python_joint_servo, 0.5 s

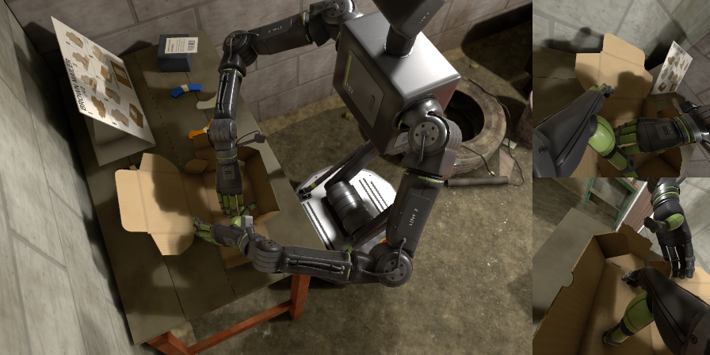R joints 63 30 -80 92 77 -49 -12, 469 0 815, -3 6 -100, 35 94 4, 96, tips 15 -13 121, 21 106 124, 4 106 125, -13 107 122, -28 103 103. L joints 44 37 -45 84 100 -50 32, 530 67 913, -31 -86 -40, -95 24 21, 96, tips 15 36 106, 21 -129 107, 4 -130 108, -13 -131 104, -31 -125 83. Torso joints 396. Base. Camera 613 589 1995, -18 -45 -87, -91 41 -2
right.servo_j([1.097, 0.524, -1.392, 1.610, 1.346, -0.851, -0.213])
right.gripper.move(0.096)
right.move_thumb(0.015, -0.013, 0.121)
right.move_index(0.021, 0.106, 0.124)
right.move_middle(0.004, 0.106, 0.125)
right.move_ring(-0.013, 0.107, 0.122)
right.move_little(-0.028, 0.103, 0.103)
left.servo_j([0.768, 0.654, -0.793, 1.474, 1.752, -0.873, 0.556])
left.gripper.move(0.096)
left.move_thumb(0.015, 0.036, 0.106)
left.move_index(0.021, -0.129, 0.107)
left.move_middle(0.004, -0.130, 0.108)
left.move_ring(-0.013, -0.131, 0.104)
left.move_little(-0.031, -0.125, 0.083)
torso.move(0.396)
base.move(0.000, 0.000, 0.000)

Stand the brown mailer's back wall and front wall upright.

right.servo_j([1.076, 0.519, -1.407, 1.581, 1.353, -0.849, -0.234])
right.gripper.move(0.089)
right.move_thumb(0.013, -0.007, 0.122)
right.move_index(0.022, 0.107, 0.124)
right.move_middle(0.004, 0.093, 0.128)
right.move_ring(-0.012, 0.106, 0.122)
right.move_little(-0.028, 0.105, 0.103)
left.servo_j([0.747, 0.659, -0.804, 1.494, 1.736, -0.860, 0.574])
left.move_middle(0.004, -0.131, 0.108)
